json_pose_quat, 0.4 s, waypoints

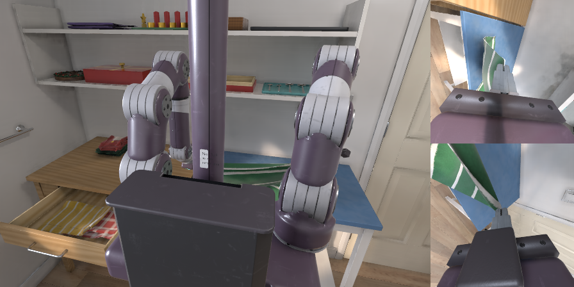R 519 -295 1084, 72 -16 -68, 69 4 72, 2. L 459 183 1038, 78 -2 -62, 62 -2 78, 2. Base. Camera -392 -88 1537, 88 20 -42, 23 -97 1
{"right": {"position": [0.519, -0.295, 1.084], "rotation": [0.335, 0.658, 0.638, 0.218], "gripper": 0.002}, "left": {"position": [0.459, 0.183, 1.038], "rotation": [0.310, 0.646, 0.627, 0.307], "gripper": 0.002}, "base": [0.000, 0.000, 0.000]}

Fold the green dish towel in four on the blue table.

{"right": {"position": [0.465, -0.282, 1.126], "rotation": [0.319, 0.660, 0.648, 0.206], "gripper": 0.000}, "left": {"position": [0.438, 0.203, 1.101], "rotation": [0.266, 0.655, 0.644, 0.294], "gripper": 0.000}}
